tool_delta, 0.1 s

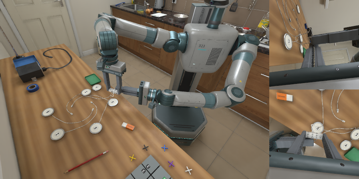R -101 467 523, 0 100 0, -91 0 41, 54. L -82 477 541, -97 0 25, 0 -100 0, 4. Camera 574, 1 66 75, 100 -1 0

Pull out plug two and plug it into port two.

R501501499500500500490 L499500499500500500524
